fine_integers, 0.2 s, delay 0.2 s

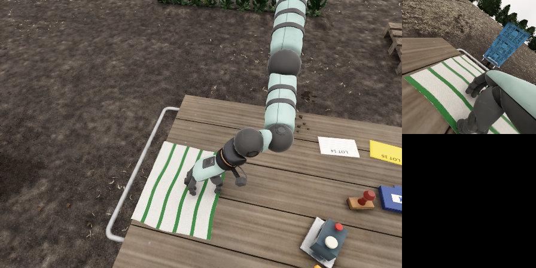R 671 -159 895, 10 2 -99, 21 -98 0, 56, tips 14 11 124, 24 82 126, 5 81 124, -14 83 122, -36 83 110. Camera 1002 -68 1606, -60 -17 -78, -24 97 -3
67057,-15884,89486,-31104,-3253,-1639,5583,1432,1079,12427,2364,8176,12578,500,8148,12416,-1397,8268,12170,-3554,8270,10963

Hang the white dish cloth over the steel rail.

67001,-16141,89011,-31057,-3286,-1603,4567,1538,1580,12426,2356,7592,12564,500,7659,12557,-1397,7768,12170,-3454,7920,10963
